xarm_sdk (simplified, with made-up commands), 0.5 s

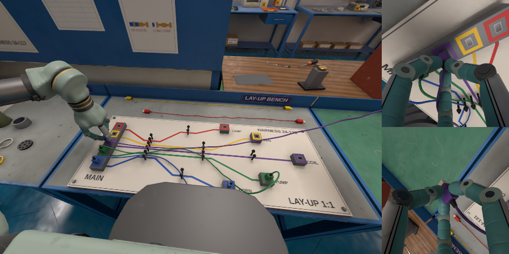R 407 -521 1120, 0 -56 -83, 0 83 -56, 10, tips 0 -10 144, 15 5 144, -13 5 145. L 407 369 901, 0 0 -100, 100 0 0, 7, tips 0 7 145, 11 -7 147, -12 -7 147. Base. Camera 100 6 1341, 66 7 -75, 10 -99 0
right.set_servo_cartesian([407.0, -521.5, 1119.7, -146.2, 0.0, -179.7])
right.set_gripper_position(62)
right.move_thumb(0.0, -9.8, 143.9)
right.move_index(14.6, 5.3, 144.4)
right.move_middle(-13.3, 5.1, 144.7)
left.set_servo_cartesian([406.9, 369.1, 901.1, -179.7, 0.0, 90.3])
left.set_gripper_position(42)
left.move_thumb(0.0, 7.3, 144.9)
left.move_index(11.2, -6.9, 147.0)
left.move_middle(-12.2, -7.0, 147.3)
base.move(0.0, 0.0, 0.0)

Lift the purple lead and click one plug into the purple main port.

right.set_servo_cartesian([407.8, -521.2, 1119.7, -146.2, -0.1, -179.7])
right.set_gripper_position(0)
right.move_thumb(0.0, -8.6, 143.5)
right.move_index(-10.4, 1.3, 129.4)
right.move_middle(10.6, 1.0, 130.7)
left.set_servo_cartesian([408.4, 370.1, 885.3, -180.0, 0.0, 90.2])
left.set_gripper_position(0)
left.move_thumb(0.0, -2.0, 139.8)
left.move_index(-6.4, 3.8, 136.5)
left.move_middle(6.2, 3.6, 136.5)
base.move(0.1, -0.1, 0.0)
